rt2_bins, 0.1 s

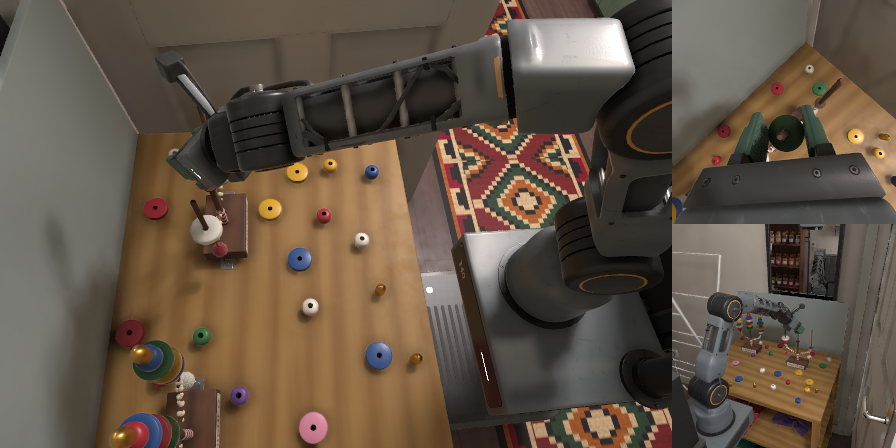R 611 -163 238, 58 -40 -71, -58 -82 0, 42. Base. Camera 478 187 716, -9 -43 -90, -99 9 6

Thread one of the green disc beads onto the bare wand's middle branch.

0 128 128 117 128 128 128 167 128 128 128
